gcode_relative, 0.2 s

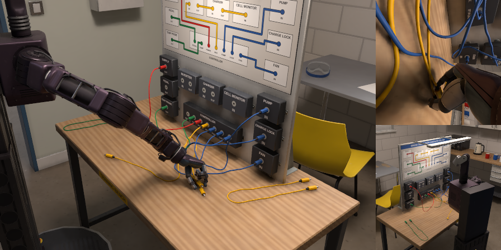R 537 -392 812, 2 -64 -76, 100 4 0, 15, tips 13 20 104, 13 58 105, 6 37 62, -8 34 55, -18 33 50. Base. Camera 105 -1334 1568, 34 83 -45, 93 -38 0

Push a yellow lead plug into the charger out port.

G91 G1 X3.2 Y-6.7 Z-0.6 A0.0 B0.0 C0.0 S10.0
M100 (thumb) 0.0 2.0 0.0
M100 (index) 0.0 -2.0 0.0
